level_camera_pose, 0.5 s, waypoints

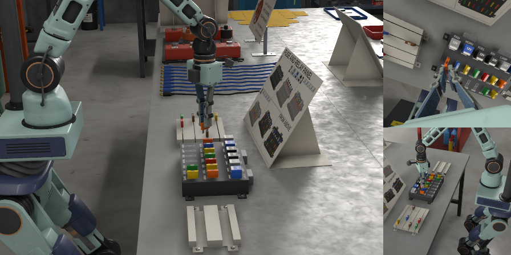R 24 629 1713, 0 100 0, 64 0 -77, 8. Base. Camera 1558, -1 36 93, 100 3 0
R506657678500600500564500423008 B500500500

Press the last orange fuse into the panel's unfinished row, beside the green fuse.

R499659649499600501523501403000
